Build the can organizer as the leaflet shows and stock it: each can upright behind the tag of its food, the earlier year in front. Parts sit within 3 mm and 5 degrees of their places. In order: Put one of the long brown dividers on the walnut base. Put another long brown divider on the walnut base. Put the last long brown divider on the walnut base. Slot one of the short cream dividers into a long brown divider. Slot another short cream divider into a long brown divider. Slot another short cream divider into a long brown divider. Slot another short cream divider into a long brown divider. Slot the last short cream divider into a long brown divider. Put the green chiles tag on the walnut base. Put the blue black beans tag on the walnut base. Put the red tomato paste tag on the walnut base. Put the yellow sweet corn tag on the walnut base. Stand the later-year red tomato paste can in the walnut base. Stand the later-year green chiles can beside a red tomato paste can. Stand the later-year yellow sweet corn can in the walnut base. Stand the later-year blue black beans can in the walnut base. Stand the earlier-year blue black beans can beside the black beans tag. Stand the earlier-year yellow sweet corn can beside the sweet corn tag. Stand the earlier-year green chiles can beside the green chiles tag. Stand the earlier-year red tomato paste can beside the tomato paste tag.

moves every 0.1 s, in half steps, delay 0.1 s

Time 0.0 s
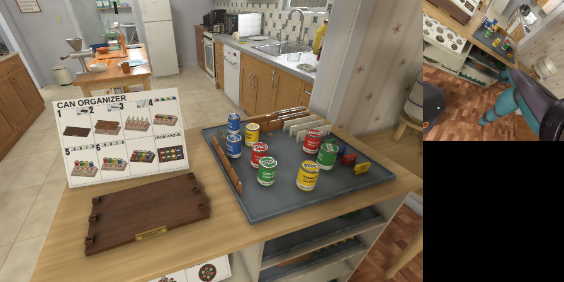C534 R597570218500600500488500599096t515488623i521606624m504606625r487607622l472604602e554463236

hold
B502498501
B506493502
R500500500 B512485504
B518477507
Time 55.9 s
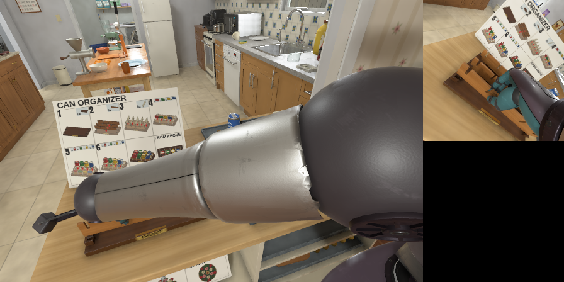C534 R439617331501600507457494590001t515537624i521554625m504553624r488550621l472551610e525525273

R506514500499500503500
R509512501
R509512501
R507512502500500500500
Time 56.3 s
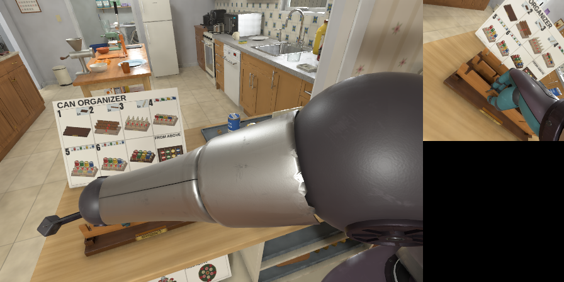C534 R439620331500600506457495590001t515537624i521554625m504553624r488550621l472551610e525525273

R504512499501500497500
R501514497503500495500
R499514498503500495500
R499514498503500495500
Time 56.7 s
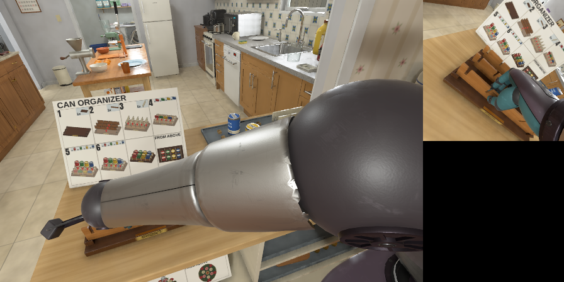C534 R439622331502600507457495590001t515537624i521554625m504553624r488550621l472551610e523526273

R500512500
R502506499t501514495
hold
hold
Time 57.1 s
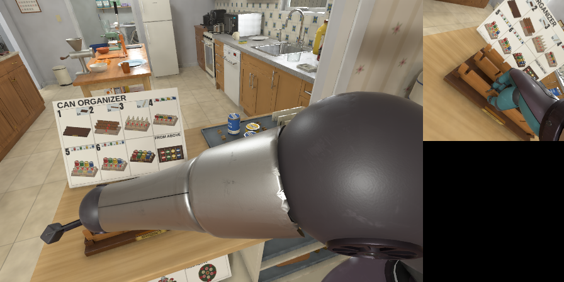C534 R439623331503600508457495590001t515537624i521554625m504553624r488550621l472551610e522528273

Rt500507498i499496499m500499500r500499499
Rt500499500i500499500m500499500r500499500
Rt500498500i500502500m500502500r500502500l500502500
Rt500496500i500504500m500504500r500504500l500505500
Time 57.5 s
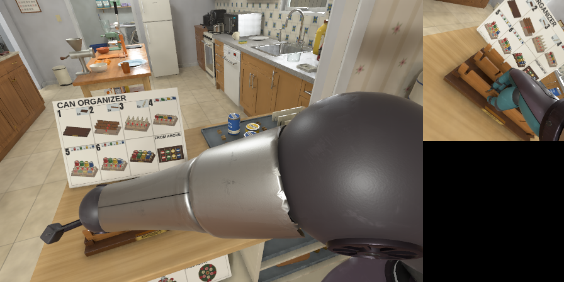C534 R439623331503600508457495590004t515535625i521555626m504553625r488551622l472551610e522528273

R502500499t500493500i500509500m500508500r500512500l500513500
R502498499500500500500t500494500i500508500m500508501l500511500
R502498499t500498500i500505500r500508500l500506500
Rm500503500l501504500
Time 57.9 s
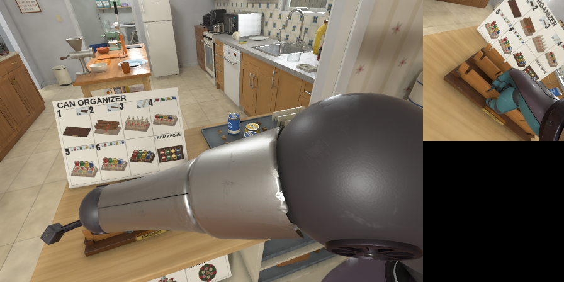C534 R439624331504600508457495590018t515529624i521563626m504562625r488562621l472563610e522528273

R502488499
R502468499m500501500
R505440503t500499500i500501500m500502500r500502500l500503500
R511410507
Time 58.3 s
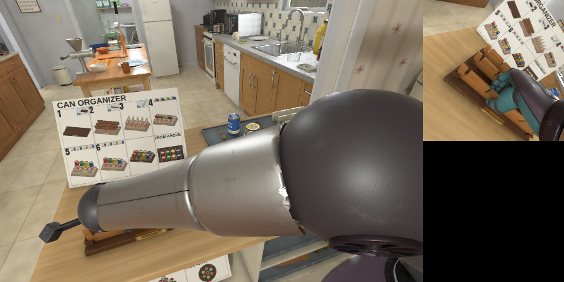C534 R439620331503600508457495590018t515530624i521564626m504563625r488564621l473566610e524526273

R530396526
R554394554t500499500
R583414584499500498500
R603444607
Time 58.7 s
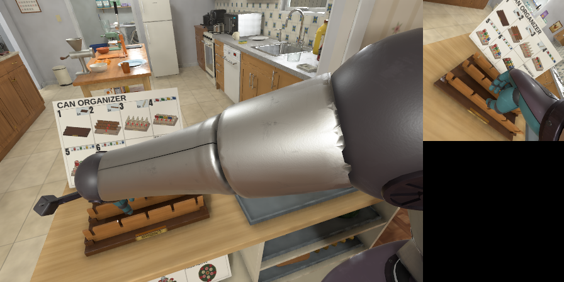C534 R445605337503600508457495590021t515529624i521564626m504565625r488565621l473568610e532517277

R615470617501500496500
R622488624
R624494625501500496500
R626498624
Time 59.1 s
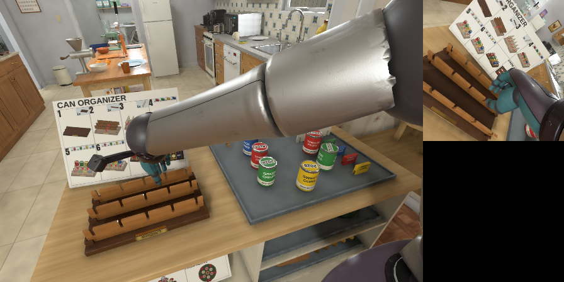C534 R463602356505600508457495590021t515529624i521565626m504565625r487565621l473568610e541511284

R626498624
R626498624501500497500
R627498626501500496500
R625498627
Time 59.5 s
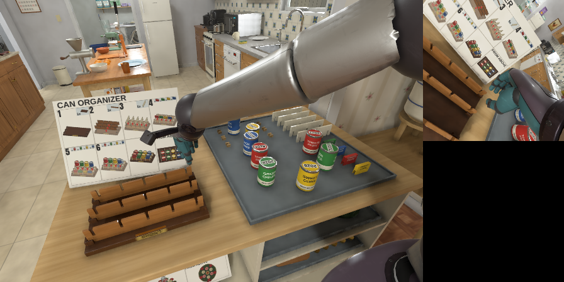C534 R481602375507599508456496590021t515529624i521565626m504565625r487565621l473568610e548507293

R627498626
R625496627501500497500
R627496626501500497500
R627498626501500496500
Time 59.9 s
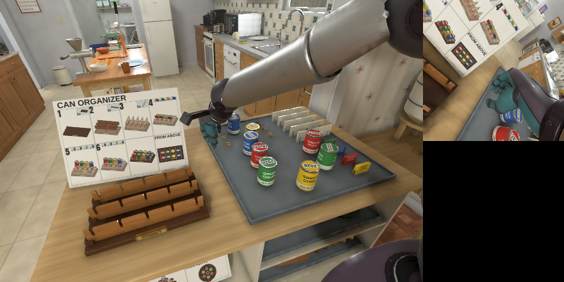C534 R500602395509599507456497590021t515529624i521565626m504565625r487565621l473568610e555506305

R627498626
R627498626
R625498627501502497500
R627498626
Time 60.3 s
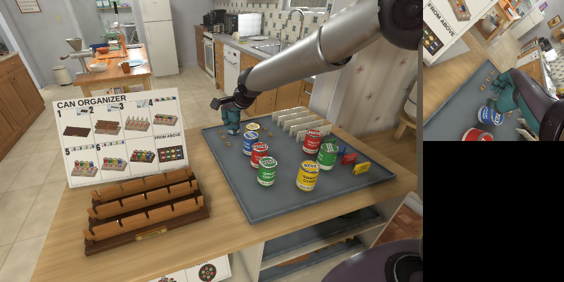C534 R519602414511599507456498590021t515529624i521565626m504565625r487565621l473568610e563508317

R627498626501500497500
R627498626501500497500
R627498626501500497500
R626498624501500497500
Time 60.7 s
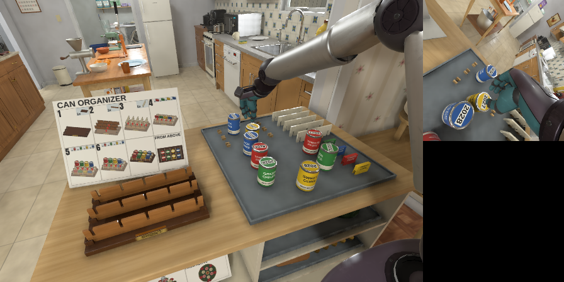C534 R538602434513599507456499590021t515529624i521565626m504565625r487565621l473568610e572512331

R626498624501500497500
R626498624501500497500
R626498624501500497500
R624498623501500497500
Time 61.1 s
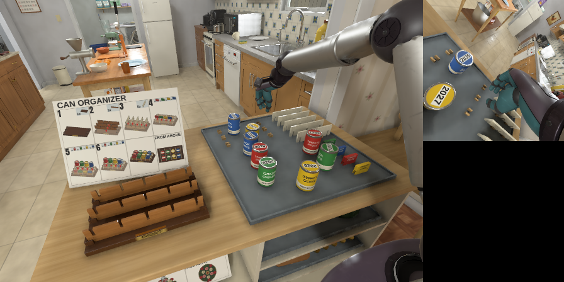C534 R556602453514599507456500590021t515529624i521565626m504565625r487565621l473568610e582521344

R617504617
R608512607501500497500
R591528588
R569544567
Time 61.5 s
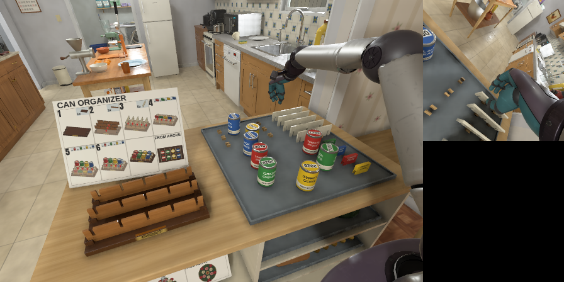C534 R573603471515599507456500590021t515529624i521565626m504565625r487565621l473568610e589536356

R546552543
R527552523
R511542509
R504526501
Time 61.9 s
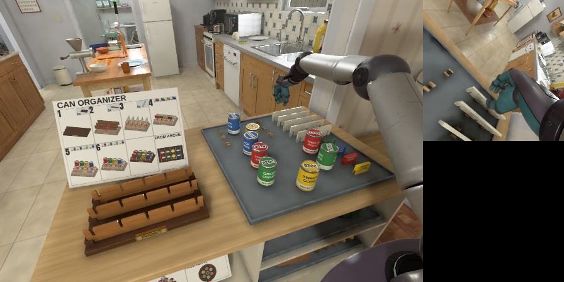C534 R579611476516598507456500590021t515529624i521565626m504565625r487565621l473568610e592546361

hold
hold
hold
hold
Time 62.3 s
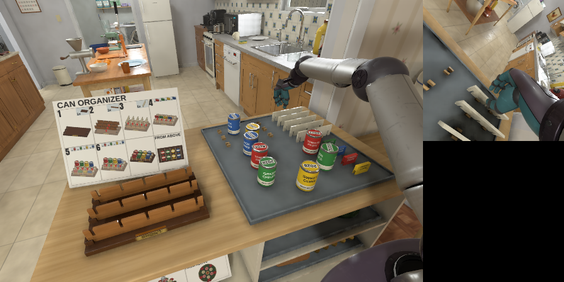C534 R579613476516598508456500590021t515529624i521565626m504565625r487565621l473568610e592546362

hold
hold
hold
R499498496
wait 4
R499512498
R501528497
R501542497
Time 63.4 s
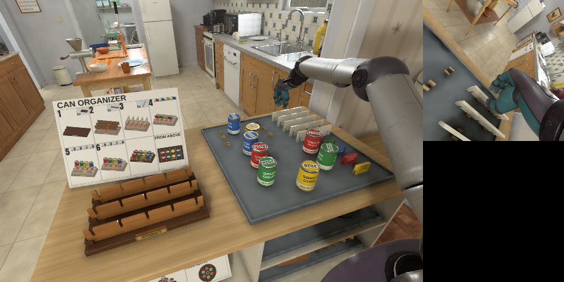C534 R579613476516598508456500590021t515529624i521565626m504565625r487565621l473568610e592546362

R501548497
R501542497
R499536498
hold
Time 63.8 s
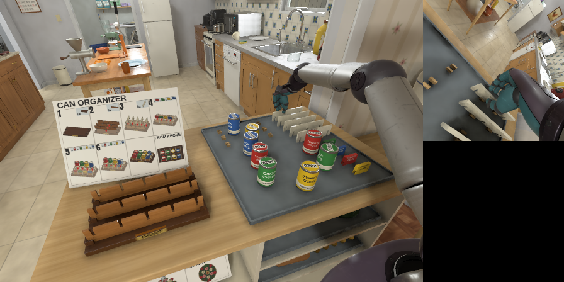C534 R579620476516598508456500590021t515529624i521565626m504565625r487565621l473568610e592549363

hold
hold
R501500497t500505500i500494500m500496500r500495500l500495500
hold
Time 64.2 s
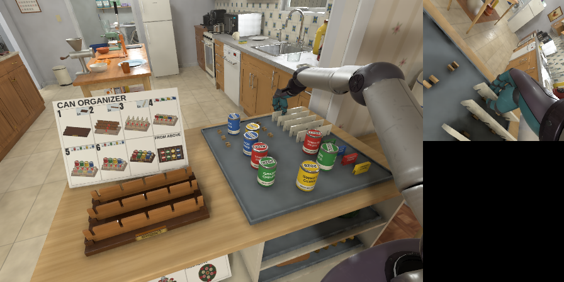C534 R579623476516598508456500590021t515529624i521564626m504565625r487565621l473567610e592549363

Rt500505500i500494500m500496500r500495500l500494500
Rt500505500i500493499m500495500r500495500l500494500
Rt500504500i500494500r500495500l500494500
Rt500504500i500494500m500495500r500495500l500494500
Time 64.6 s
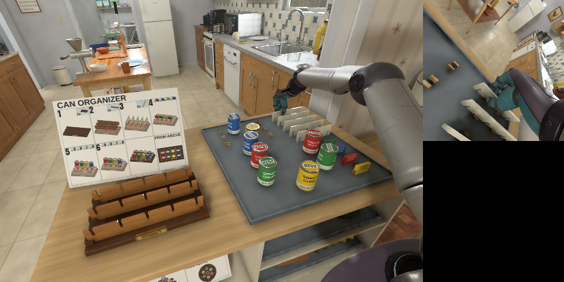C534 R579623476516598508456500590007t515535625i521556626m504559625r487558622l472560610e592549363

Rt500499500i500500499m500495500r500495500l500494499
Ri500500499m500495500r500495500
Rt500500499m500495500
Rt500507498i499495499m500501499r500495500l500497500
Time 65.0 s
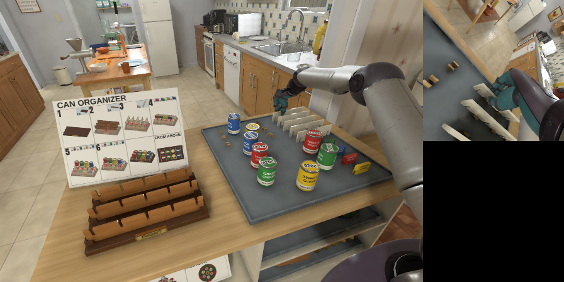C534 R579623476516598508456500590005t515534625i521556625m504553625r487552622l472553609e592549363

Rt501512497i499492498m500501499
Rt501514496i499491498m500500499
R499496498r501497499
R499484498i500491497
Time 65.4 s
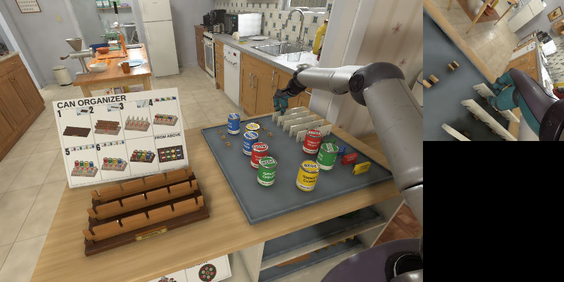C534 R579623476516598508456500590002t515537624i521554626m504553625r487550622l472550609e592549363

R499470498m500499499
R501446497
R501430497
R501424497
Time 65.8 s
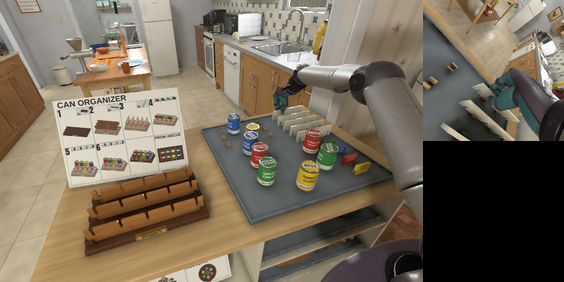C534 R579618476516598508456500590002t516537624i522554626m504553624r488549622l472550609e592547362

R501430497
R499450498
hold
hold
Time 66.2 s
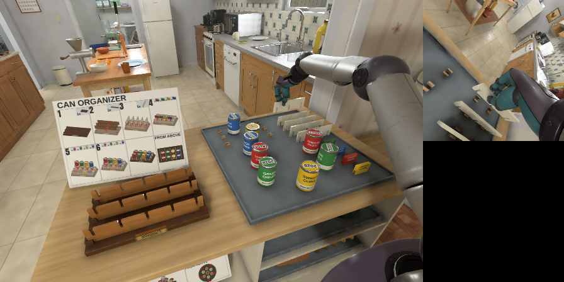C534 R579608476516598508456500590002t516537624i522554626m504553624r488549622l472550609e591545361

hold
hold
R491476486
R477452476
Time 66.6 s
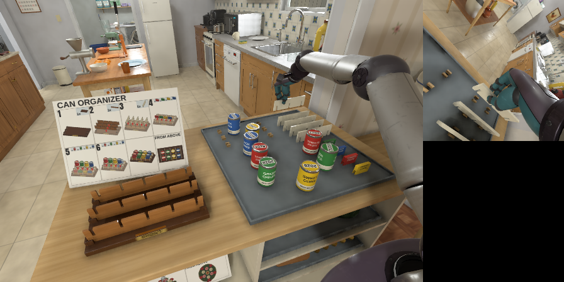C534 R579607476516598508456500590002t516537624i522554626m504553624r488549622l472550609e591545361

R456426456
R435414438500498500500
R411420416500488500500
R392434397500478500500t500512496m500500501r500496498
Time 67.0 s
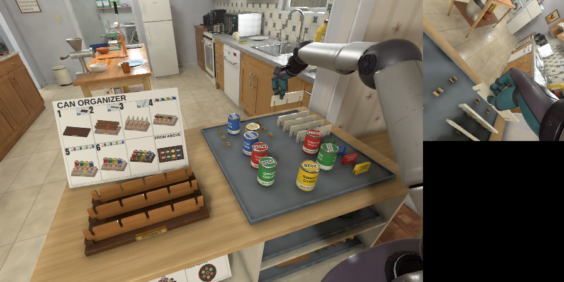C534 R570596469516598508455500589002t516537624i522554626m504553624r488549622l472550609e588533354

R377456385500468500500
R371474379500462500500m500499499
R369488375497460499500
R367496376497458499500
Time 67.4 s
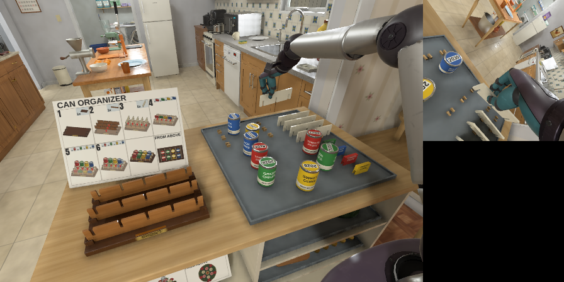C534 R551591451514598511440499580002t515536624i522554626m504553624r487549622l472550609e585519342

R367498376497456499500
R367498376500456500500
R367498376500456500500
R369498375500458500500
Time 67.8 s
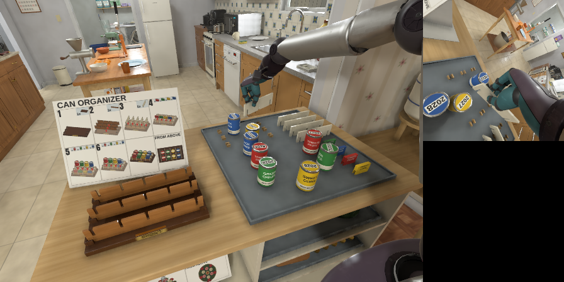C534 R531591433512598514423500564002t515536624i522554626m504553624r487549622l472550609e584513334

R369498375498458501500i499491496m500500501
R369498375498458501500
R369498375500458500500
R369500375500456500500
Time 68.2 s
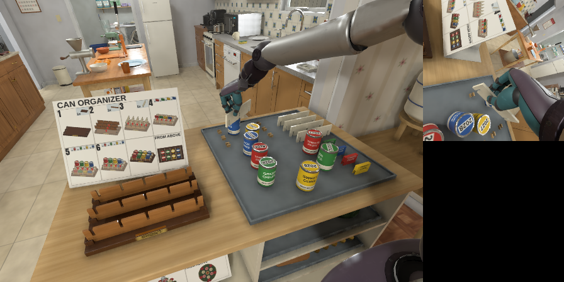C534 R510591414509598516411501546002t515536624i522554626m504553625r487549622l472550609e581510329

R369498375500456500500
R370498377500456500500
R370498377498458501500
R369498375498458501500
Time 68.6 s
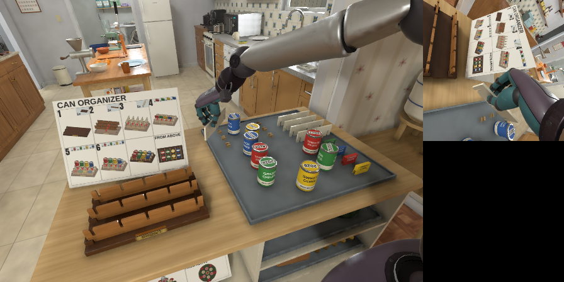C534 R490591396505598518403501524002t515536624i522554626m504553625r487549622l472550609e576509327

R370498377500458500500
R370498377500458500500t499511496m500499499
R370498377500458500500
R370498377500458500500
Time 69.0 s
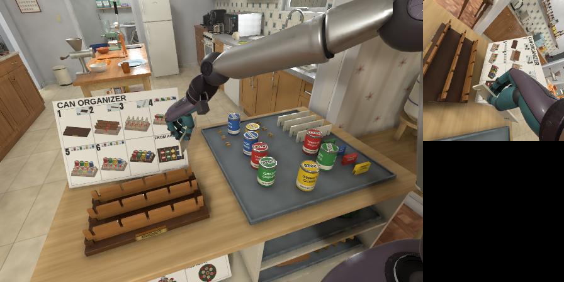C534 R469591377502598518400501502002t515536624i522553626m504553624r487549622l472550609e568511328

R370498377500456500500
R369498375500456500500
R370498377501456502500
R370498377499458503500
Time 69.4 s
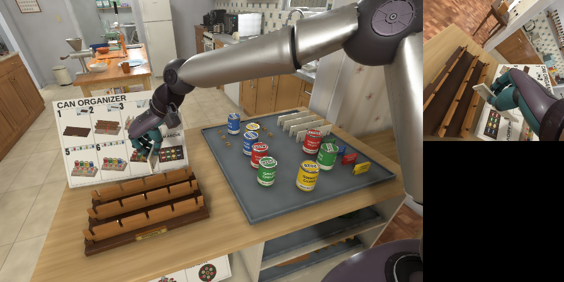C534 R449591359498598518402502479002t515536624i522553626m504553624r487549622l472550609e556517329

R372502378499460503500
R376510381500462500500
R385524391500470500500
R400538403500480500500
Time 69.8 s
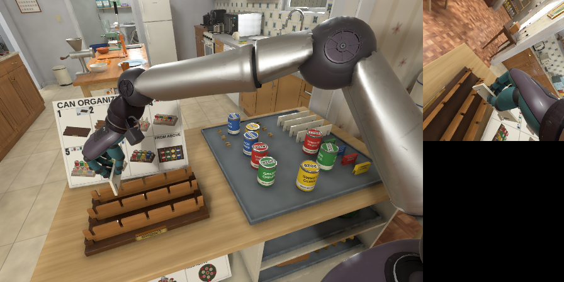C534 R429592341495598517408502460002t515536624i522553626m504553624r487549622l472550609e541526328

R424554424
R445562445
R465562465501498502500t499511497i498491497r501496498
R480554477
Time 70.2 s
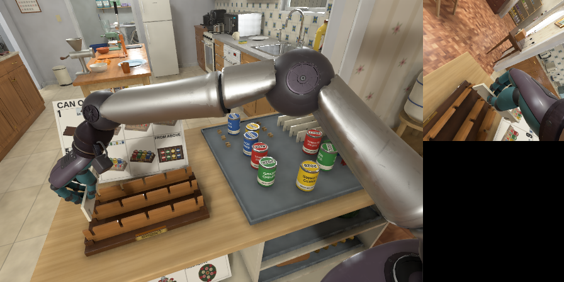C534 R418601331494598516410502456002t515536624i521553626m504553624r487549622l472550609e531533325

R489536487
hold
hold
hold
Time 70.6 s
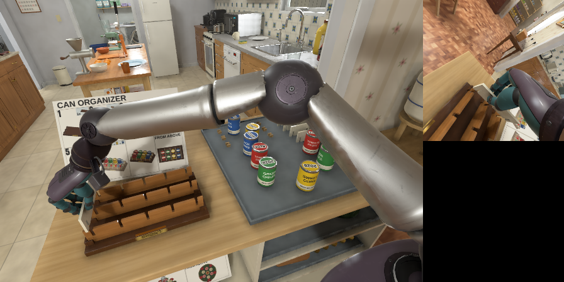C534 R416606330493598516410501456002t515536625i520553626m504552624r487548622l472550609e529536325

R504498499
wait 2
R502498499499498498500
R502500499499496496500
R502502499500496494500
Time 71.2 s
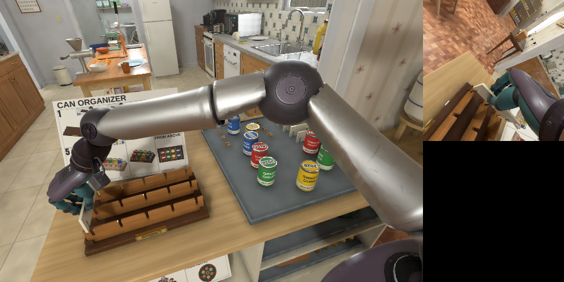C534 R416606330494598516411502455002t515536625i520553626m504552624r487548622l472550609e529536325

R502502499500496494500
hold
R502502499
R504510499499498498500
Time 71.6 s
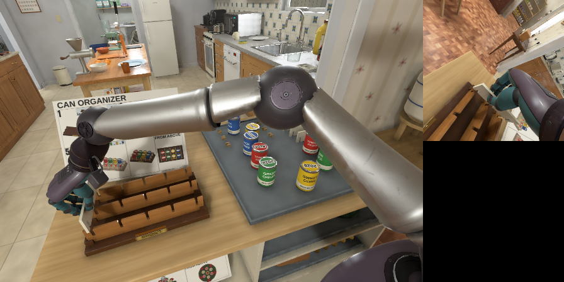C534 R416606330496599516412504453002t515536625i520553626m504552624r487548622l472550609e527538325

R504516499
R504524499
R502526499
R502526499
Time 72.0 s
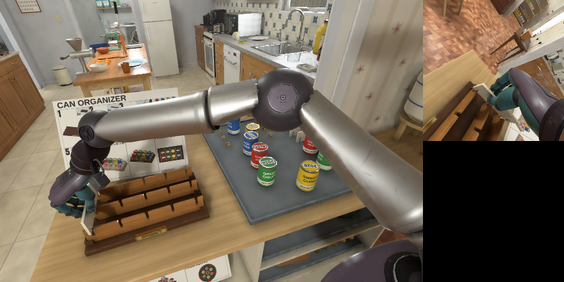C534 R416610330497599516412505453002t515536625i520553626m504552624r487548622l472550609e527539325

R502522499
hold
R504508499
hold
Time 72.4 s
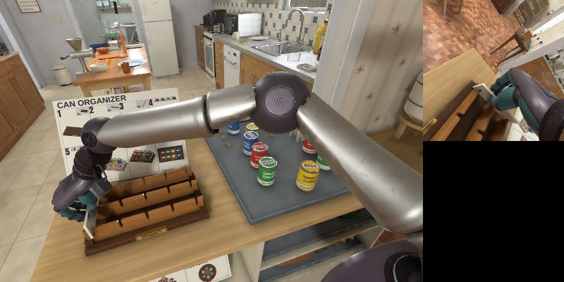C534 R416613330497599516412505453002t515536625i520553626m504552624r487548622l472550609e526540326

hold
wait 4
R504496499
hold
hold
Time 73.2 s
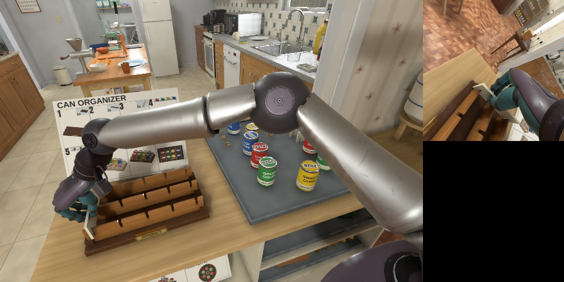C534 R416613330497599516412505453002t515536625i520553626m504552624r487548622l472550609e526540326

R504498499
R504498499
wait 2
R502500499
R502504499501502502500
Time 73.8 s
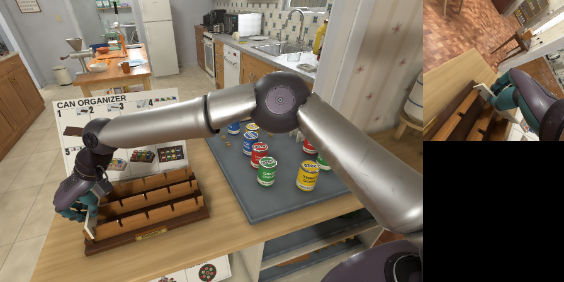C534 R417613330497599516412505453002t515536625i520553626m504552624r487548622l472550609e527540326

R503506497
R503508495
R501506497
R499506498t499512496i500490496r501498499
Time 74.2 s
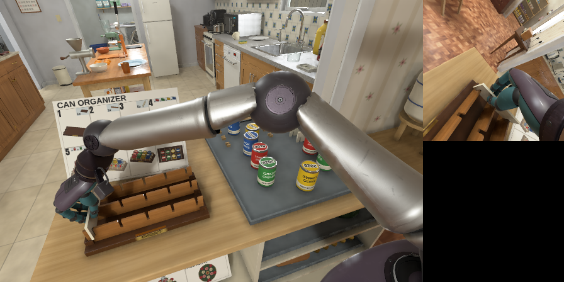C534 R417614330496599516412504454002t515536625i520553626m504552624r487548622l472550609e527540326

R501504502
R503504503
R507504502
R508504499
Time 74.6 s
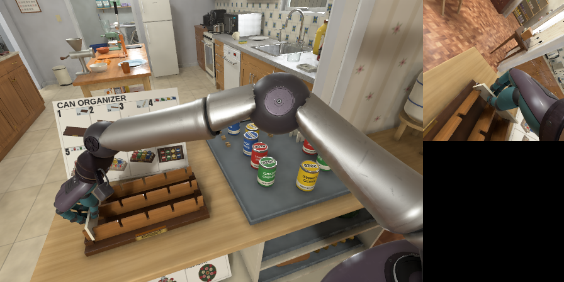C534 R416615330497599516412504454002t515536625i521553626m504552624r488548622l472550609e526541326

R506504498
R503508497
R501514497
R501520497
